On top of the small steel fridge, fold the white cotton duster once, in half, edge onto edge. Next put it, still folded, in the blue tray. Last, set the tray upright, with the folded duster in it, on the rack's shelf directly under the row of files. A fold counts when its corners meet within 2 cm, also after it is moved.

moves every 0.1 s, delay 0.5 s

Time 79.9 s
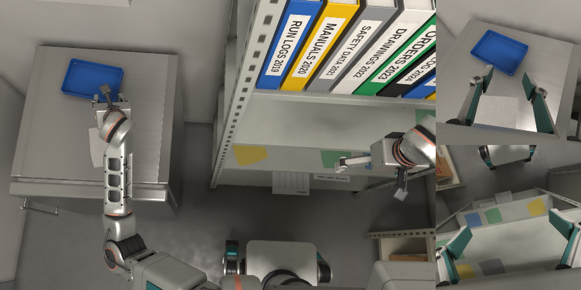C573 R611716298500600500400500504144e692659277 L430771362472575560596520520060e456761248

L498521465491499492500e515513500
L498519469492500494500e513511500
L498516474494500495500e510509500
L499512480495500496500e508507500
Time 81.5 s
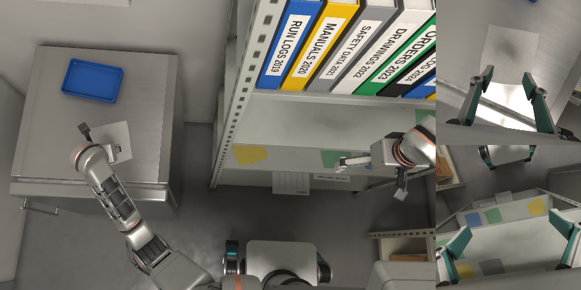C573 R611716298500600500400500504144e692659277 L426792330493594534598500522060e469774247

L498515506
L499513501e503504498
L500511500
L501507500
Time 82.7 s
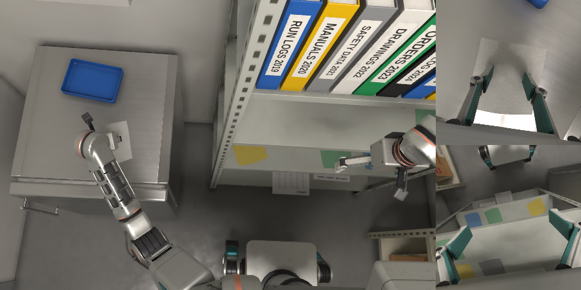C573 R610716298500600500400500504144e692659277 L423806341493594533598500522060e469771251

hold
L500503500
L500505500
hold
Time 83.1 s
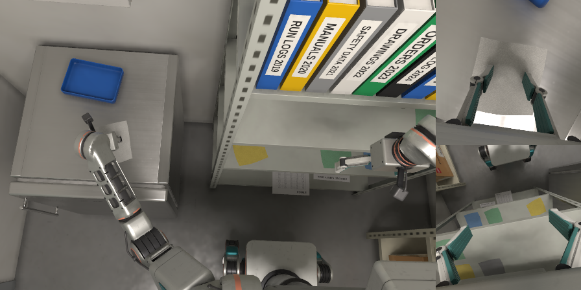C573 R611716298500600500400500504144e692659277 L423808341493594533598500522060e469771251

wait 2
L506503498500501499500
L513502495500503499500
L520502493500504500500
L525502491499505500500
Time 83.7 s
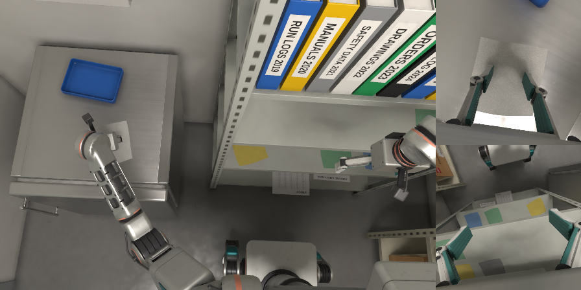C573 R611716298500600500400500504144e692658277 L423808341492594533598500522060e469772250

L527502490499505500500e513514491
L528502490499505499500e514514491
L528502491500505499500e514513491
L528502490500505499500
L528502490500505499500
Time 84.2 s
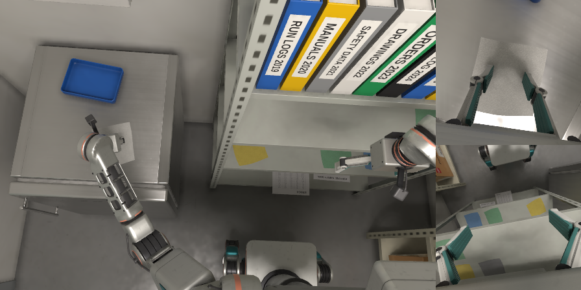C573 R611716298500600500400500504144e692659277 L428808340493594534598500518060e471775247

L527502490499505499500
L528502491499506500500
L528502491499506500500e512510492
L528502490500505499500e513510491
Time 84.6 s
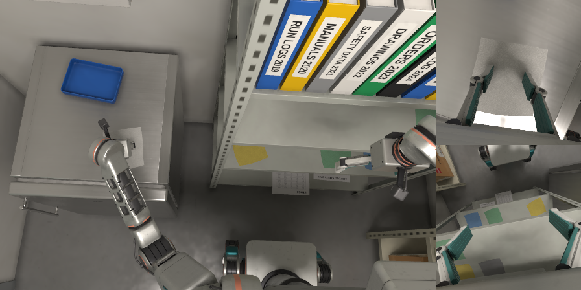C573 R611716298500600500400500504144e692658277 L437808336495594534599500512060e475780244

L528502490500505499500e513510491
L527502490499505499500e511509491
L527502491499505499500e510508491
L524502492499505499500e509506492
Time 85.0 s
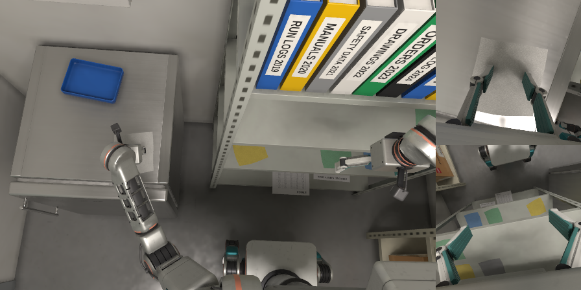C573 R611716298500600500400500504144e692658277 L447808332497594534600501506060e479783239

L521501493500504499500e507505493
L513500495
L507498498
L502494500
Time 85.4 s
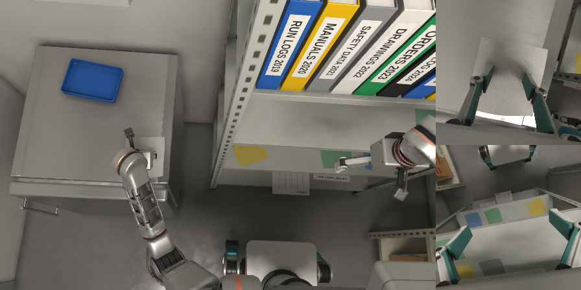C573 R611716298500600500400500504144e692659277 L457808329500594534600500500060e483787236

L501489500500501501500
L506486498500501505500
L513486496501501510500e507504496
L518487494502501514500e512507491
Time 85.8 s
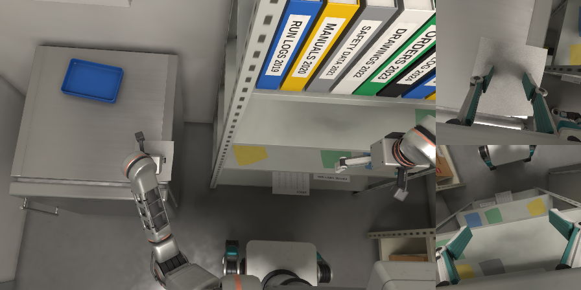C573 R611716298500600500400500504144e692659277 L463808326501594534600500496060e485788234

L521489493503501517495e513509486
L521492493504501519500e509508482
L520495493504501519492
L519498494504502519500
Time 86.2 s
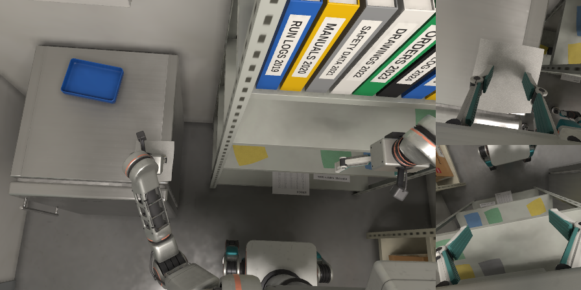C573 R610716298500600500400500504144e692658277 L464804326499594534600503495060e485788234

L519500494503502519496
L519501494503502519500
L519500494503501519496
L519500493504502519500
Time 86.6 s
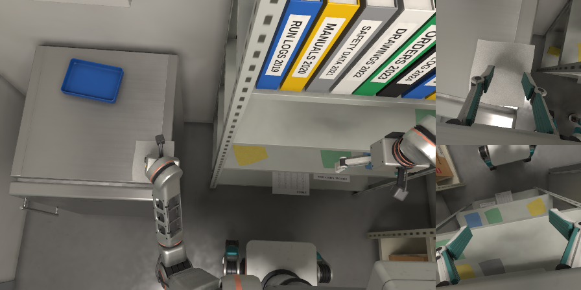C573 R610716298500600500400500504144e692659277 L472800323479590539597525494052e488791228

L519500494504502519497
L517500494504502517500
L514500495503501514500
L509500497502501509500
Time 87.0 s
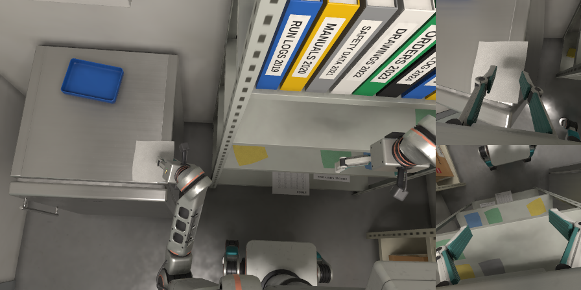C573 R610716298500600500400500504144e692659277 L479800321459580544588548494045e486791222

hold
L501500500500500501500
hold
L500500500
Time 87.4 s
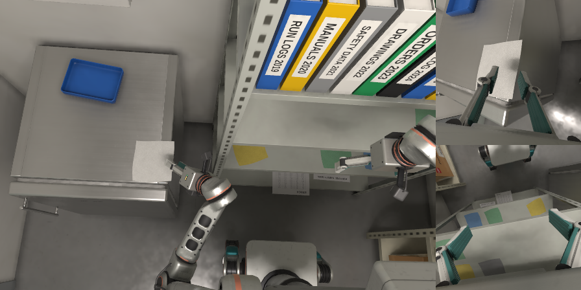C573 R610716298500600500400500504144e692659277 L485800318443566549574567496042e485791219

L498502502
L492515510
L485527518
L478530516
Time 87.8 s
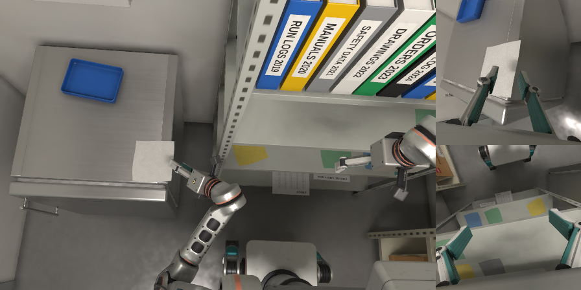C573 R610716298500600500400500504144e692659277 L487800317440562550570571496042e485791219

L476522509500500499497
L483509502
L492497499500500499494
L499491500e503501499
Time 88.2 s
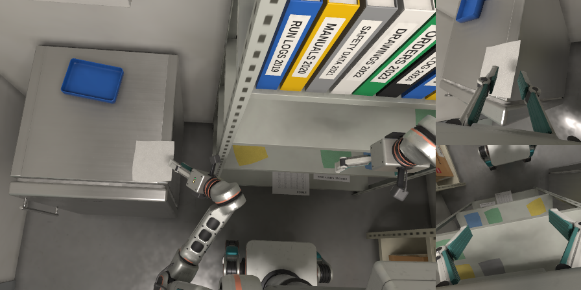C573 R611716298500600500400500504144e692659277 L485803319440562550570571496042e482789220

L499487500500500501494e504502500
L498487500e503501501
L495488500501500501489e500500502
L494491501
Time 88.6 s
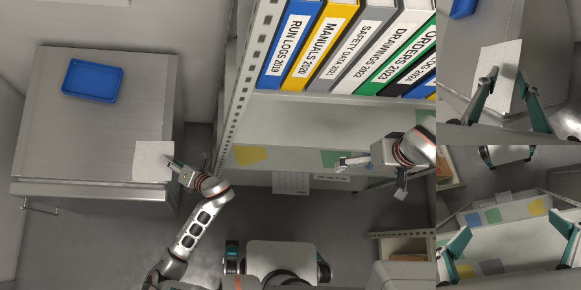C573 R610716298500600500400500504144e692659277 L478810323440563550571570496036e475786220

L498496501500500501481
L502500501
L504504501
L504504501
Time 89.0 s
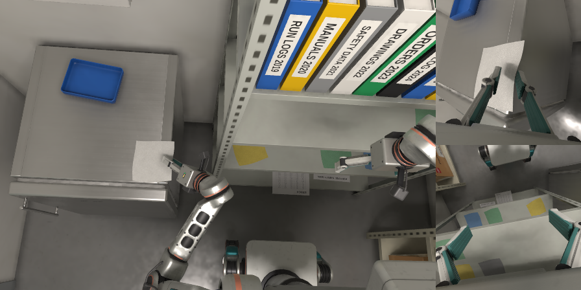C573 R611716299500600500400500504144e692658277 L479807323441564550572570496031e477787220

hold
L501500500
L499498500500500498500
L497494500500500492500
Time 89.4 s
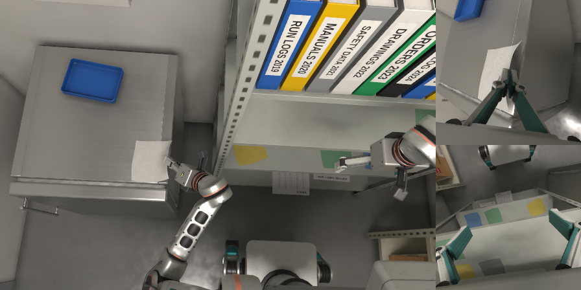C573 R611716299500600500400500504144e692659277 L478805323440563550571571496001e477787220

L495489500500500484500
L492485500499500479500
L489484500499500477500
L486485500499500477500
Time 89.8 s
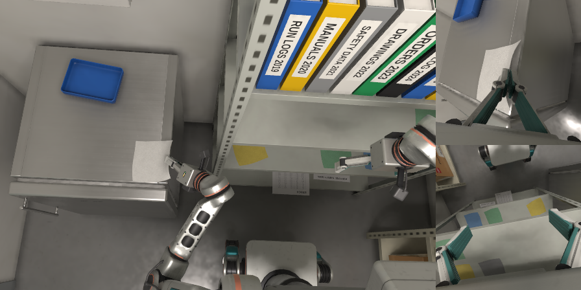C573 R611716299500600500400500504144e692659277 L479806323440563550571571496001e477787220

L484487500500500478500
L483489501500500478500e495497504
L482490501500499477500e494496506
L481492501499499477500e492494506
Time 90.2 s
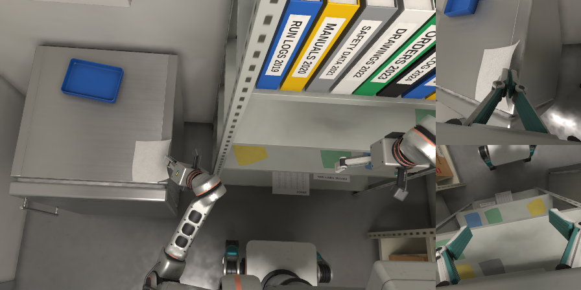C573 R610716298500600500400500504144e692659277 L476802323453574549583556496001e477787220

L480494500499500477500e488491505
L480497500499500478500e486491503
L479498500500500477500e485491503
L480500501500500477500e486491503
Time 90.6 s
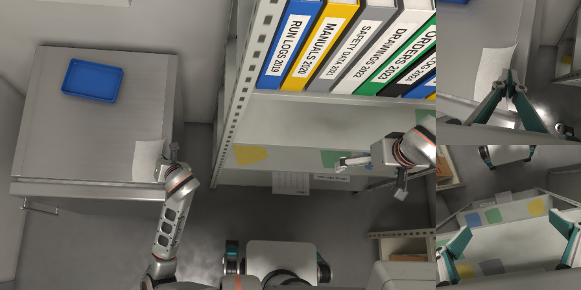C573 R610716298500600500400500504144e692659277 L471798324473583548594534495001e475786221

L479502501500500477500e487490504
L480505500500500478500e489491505
L481507500500500478500e490491506
L482509500500500478500e490491507
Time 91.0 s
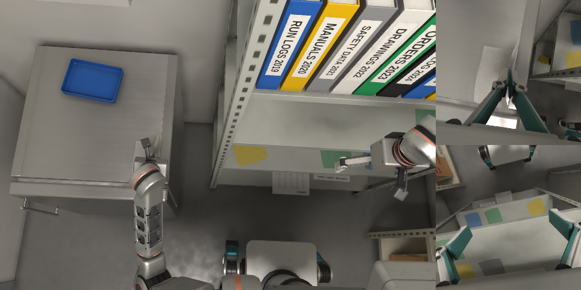C573 R610716298500600500400500504144e692659277 L463795324500589546600502495001e470782223

L482511500500499477500e490490509
L483513500500499477500e491490511
L485514500499499478500e491490514
L487516500499500478500
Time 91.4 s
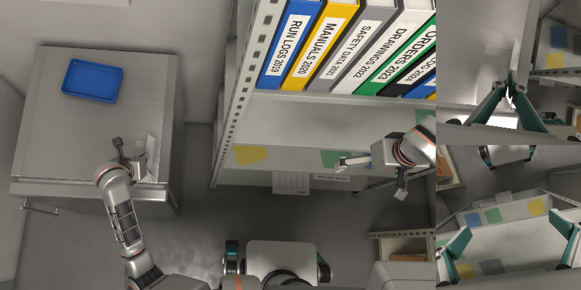C573 R610716298500600500400500504144e692658277 L457796324523586545597477495001e467780225

L489516500499500480518
L493509500500500486500
L497502499500499494528
L497497499500499499500
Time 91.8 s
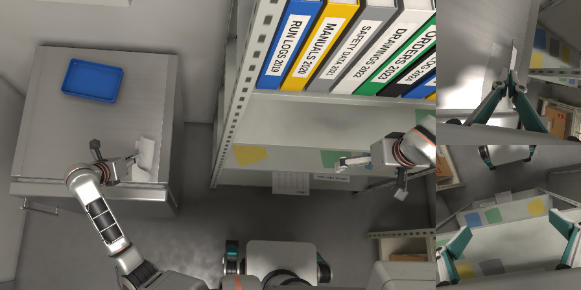C573 R610716298500600500400500504144e692658277 L450800325549575544585447496001e462775229

L495498499
L490499500
L487499500500500501500
L489493500500500506500
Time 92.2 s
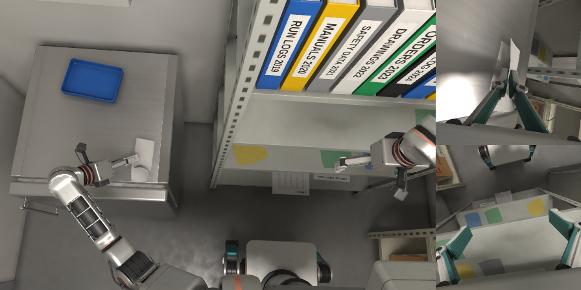C573 R610716299500600500400500504144e692659277 L446805325564563543571430497011e460772234

L494486500500500512500
L497481500500500516500
L498480500500500515500
L499487500500500510500
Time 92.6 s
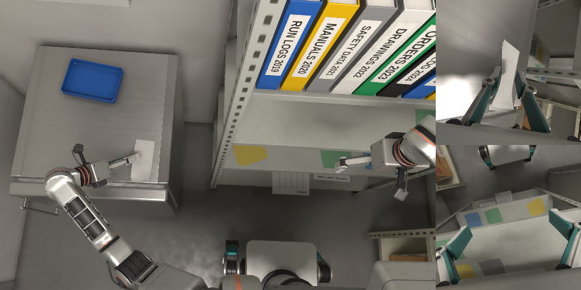C573 R610716299500600500400500504144e692659277 L444804325565562544570429497030e458770235

hold
hold
hold
L500500500
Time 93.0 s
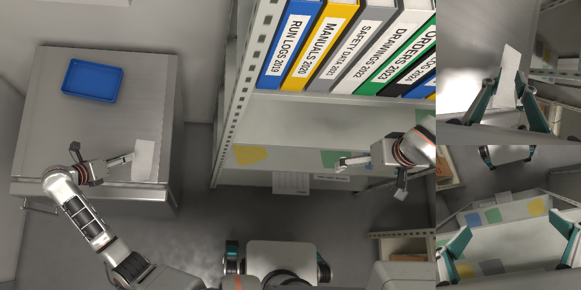C573 R611716298500600500400500504144e692658277 L441800325557569544578438497030e458770232

L499500501500499501500
L496499508500495504500
L492498516501489507500
L488497525501483510500e517513509
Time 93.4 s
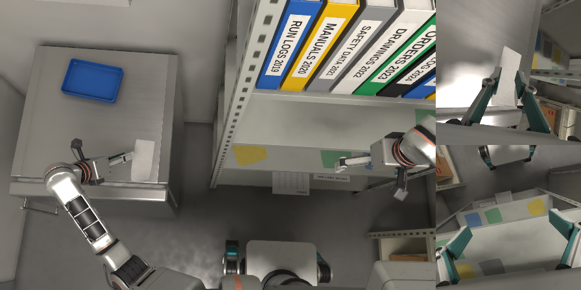C573 R610716299500600500400500504144e692659277 L441797325551574544583445497030e457770231

L485496530501478513500e520515512
L484495534501476515500e522514514
L483495534502475516500e521512515
L482494535502474516500e521510517
L482494534502474516500e520508519
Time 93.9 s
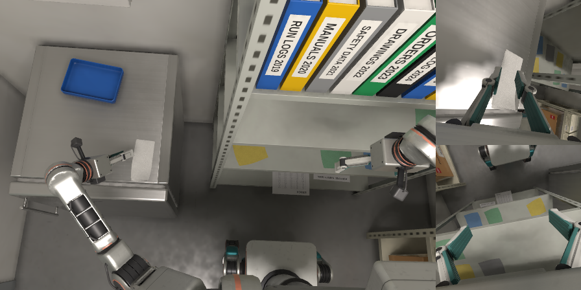C573 R610716298500600500400500504144e692659277 L439796328543576548586450503030e460772232

L482495535502474516500e519505522
L482496536502474516500e518502525
L481498538502474516500e518499529
L481500539502474516500e518495534
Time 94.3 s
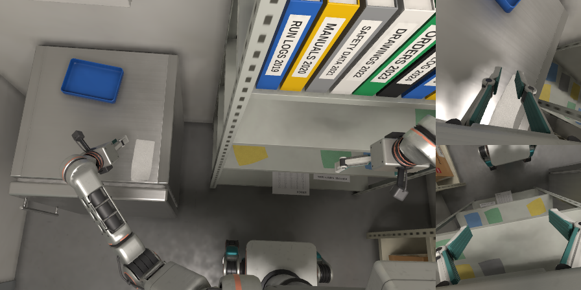C573 R610716298500600500400500504144e692658277 L434795340513580558589465529030e467777238

L480502540502474516500e518490538
L480503541502475516500e518484543
L480504541501475517500
L481504539501476516500
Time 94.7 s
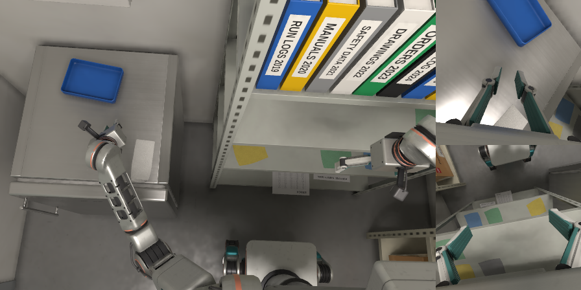C573 R611716298500600500400500504144e692658277 L428793353479578559581480556030e474777247

L484503535501478515500
L487501528502482512500
L492500517501489508500
hold
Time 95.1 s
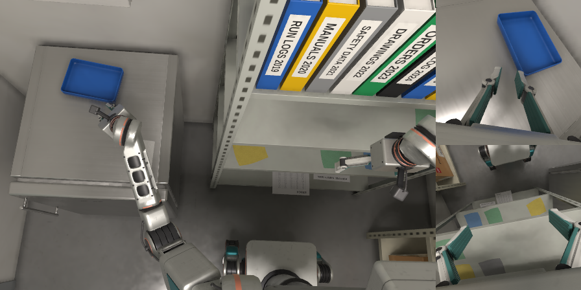C573 R610716298500600500400500504144e692658277 L420794368448570548562492578030e481772262

hold
L499501499
hold
hold
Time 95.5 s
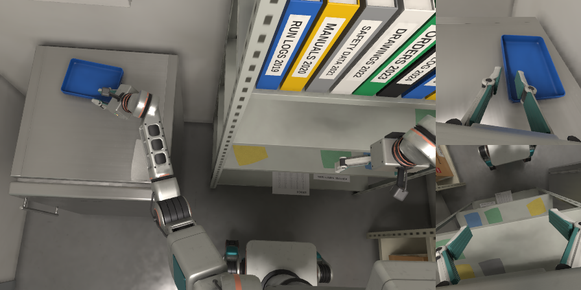C573 R611716299500600500400500504144e692658277 L415795380426559533540499592030e486759278

L500500500
L499507499500498500497
L499519498500495500500
L498528498500494500500
L497528500
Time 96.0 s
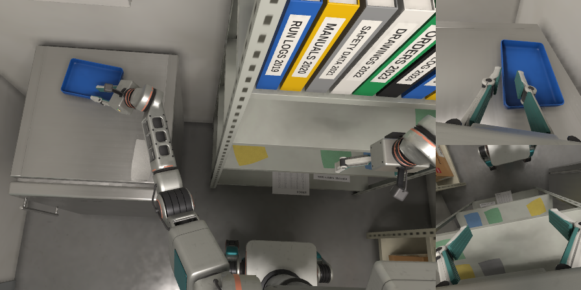C573 R611716299500600500400500504144e692658277 L415795381424557531538500592030e487758279

L496521500500498500495
L497513501
L499507500
hold
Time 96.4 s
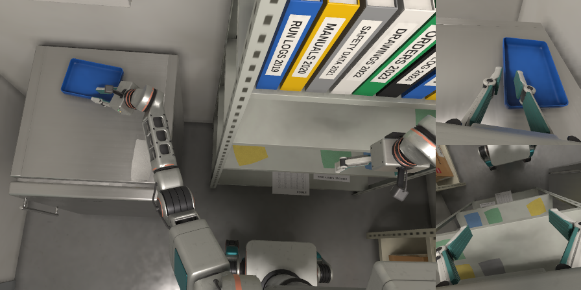C573 R610716298500600500400500504144e692658277 L414800381423557528534500594027e488755281

hold
hold
L500500500500501500488
hold
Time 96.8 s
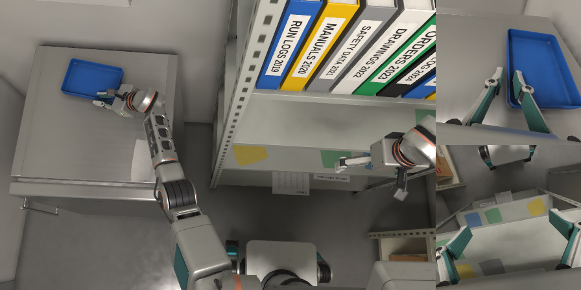C573 R610716298500600500400500504144e692658277 L413806381422557526532500595022e489751285

hold
hold
L500500500
L500500500500500500490
hold
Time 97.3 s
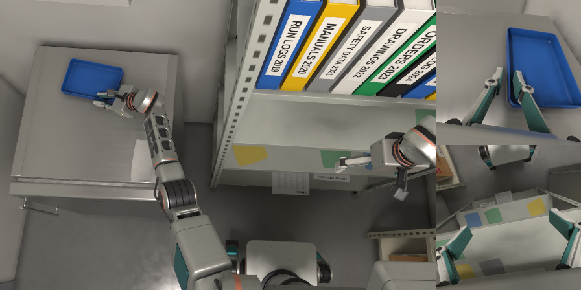C573 R611716299500600500400500504144e692658277 L413807381423557527533500594021e488752284

hold
hold
hold
hold
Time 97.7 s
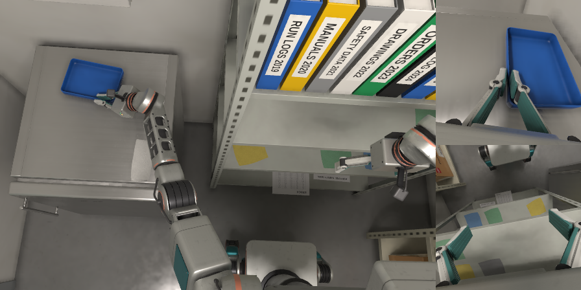C573 R610716299500600500400500504144e692658277 L413807381423557527533500594009e488752284

L500498500
L500497500
L499495497501501500500
L498494492501505500500
L496496483500509500500
L494497474500514500500
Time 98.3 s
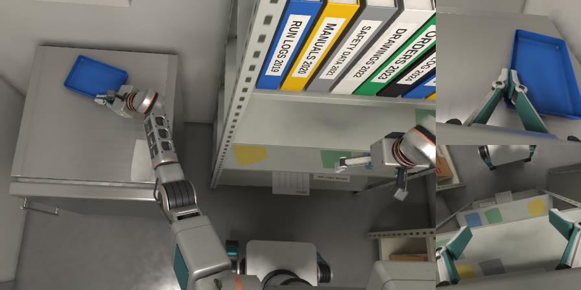C573 R610716299500600500400500504144e692658277 L413807381423557527533500594002e488752284

L493498468500517501500
L493498464501520501500
L493499463501521501500
L493499462500521500500
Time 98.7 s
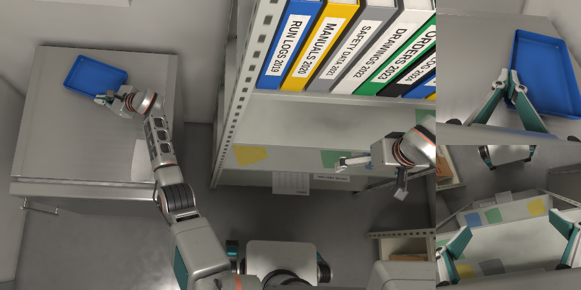C573 R611716299500600500400500504144e692658277 L413805379424558530536500593002e485760277

L493499462500521500500
L493500463500522500500
L493501465501521500500e461485435
L494502470501518500500
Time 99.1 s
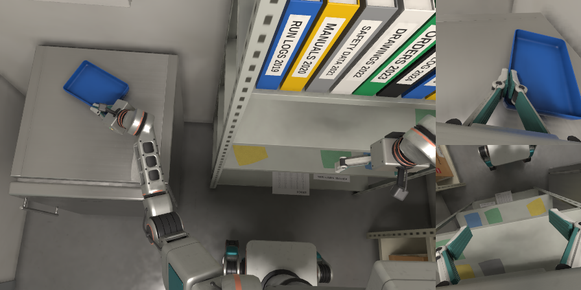C573 R611716299500600500400500504144e692658277 L410805367432557546556500583002e474774253

L496504478500513499500
L498505488500507500500
L499506495500503500522
hold
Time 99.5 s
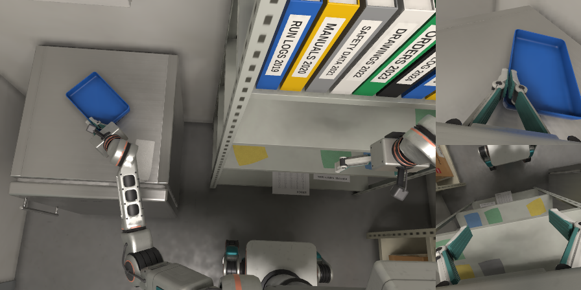C573 R610716299500600500400500504144e692658277 L407805354446557562576501565002e459772228

hold
hold
L500501500
hold
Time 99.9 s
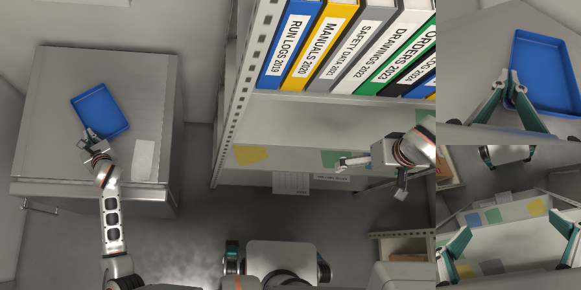C573 R610716298500600500400500504144e692658277 L406806347456557570585500553002e453768219

L500499500
L500495500
L500486498
L502474495500500500503e494494494
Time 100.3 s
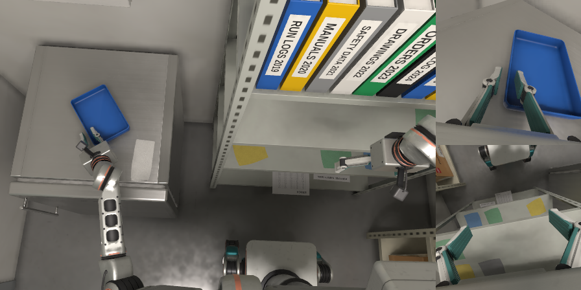C573 R610716298500600500400500504144e692658277 L406807346456557570585500553028e453768218

L504469494
L504477496
hold
hold
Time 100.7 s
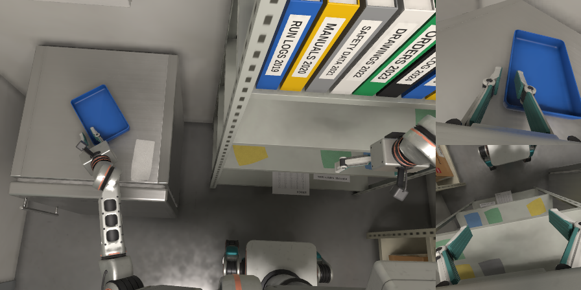C573 R610716298500600500400500504144e692658277 L406806346456557570585500553028e452767218

hold
hold
hold
hold
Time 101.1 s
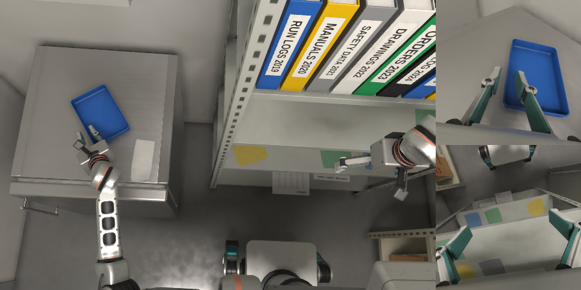C573 R611716298500600500400500504144e692658277 L407797345456557570585500553031e450766216

L509500494496503499500
L520499488492507497500
L531497482489511496500
L537498479487514496500e481474484
L541499478485515495500e482472486
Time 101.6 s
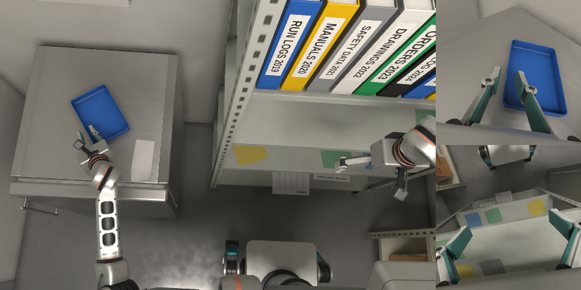C573 R611716299500600500400500504144e692658277 L407797345456557570585500553031e450765216

L542499477484515495500e482471490
L541497477484515495500e483469494
L541498477484515495500
L540497477485515495500
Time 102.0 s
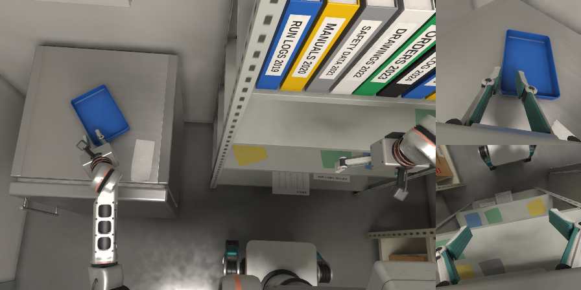C573 R611716298500600500400500504144e692659277 L416796339466566567590503543031e445759211

L540498477485515495500
L541498476484515495500
L540498477484515495500
L537498478486514495500
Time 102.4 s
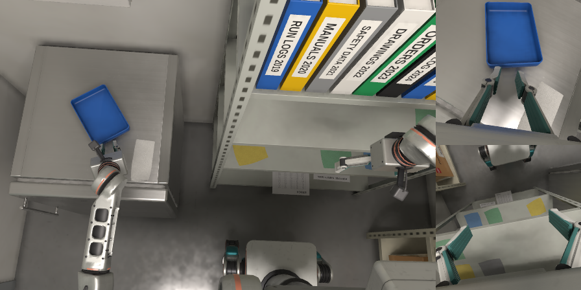C573 R610716298500600500400500504144e692658277 L431795330481579558597505525031e439749208

L531499481488512496500
L520499488492507497500
L509499494
L502500498498501499500
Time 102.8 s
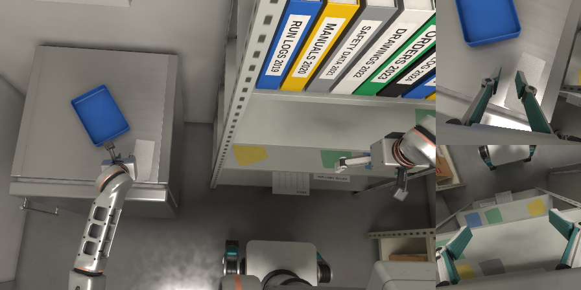C573 R610716298500600500400500504144e692658277 L445794322494589544600503506031e434738209

L500500500
hold
hold
hold
